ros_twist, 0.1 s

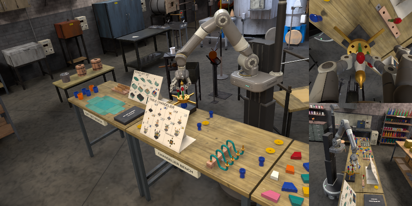R 450 -323 1110, -1 -10 -99, 82 -57 5, 16, tips 0 -21 175, 30 95 176, 0 19 177, -30 95 176. Base. Camera 1508 1206 1958, -40 -79 -46, -85 51 -14

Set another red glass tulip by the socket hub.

twist: {linear: {x: 0.000, y: -0.001, z: -0.024}, angular: {x: 0.00, y: 0.00, z: 0.00}}
gripper: {position: 0.001}
thumb: {thumb_x: 0.000, thumb_y: 0.000, thumb_z: 0.000}
index: {index_x: 0.000, index_y: 0.000, index_z: 0.000}
middle: {middle_x: 0.000, middle_y: 0.000, middle_z: 0.000}
ring: {ring_x: 0.000, ring_y: 0.000, ring_z: 0.000}
cmd_vel: {linear: {x: 0.000, y: 0.000}, angular: {z: 0.00}}
